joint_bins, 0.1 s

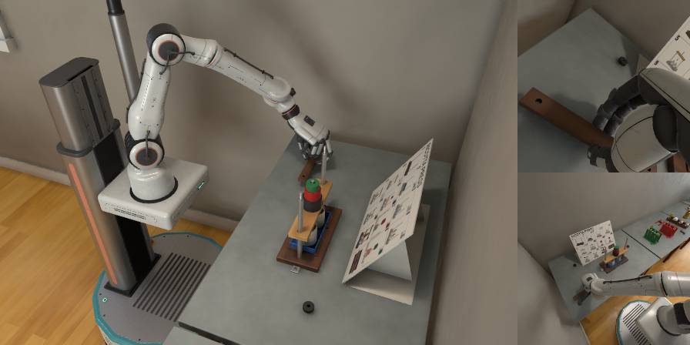R joints -42 15 114 -59 37 72, 546 334 49, 0 0 -100, 100 -2 0, 25, tips 22 44 176, 33 90 177, 9 90 177, -14 61 79, -31 60 72. Torso joints 417. Base. Camera 914 -966 1055, -32 71 -62, 92 38 -4

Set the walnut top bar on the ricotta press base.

133 118 131 136 131 113 19 128 128 128 128 128 128 128 128 128 128 128 128 128 128 128 128 128 128 128
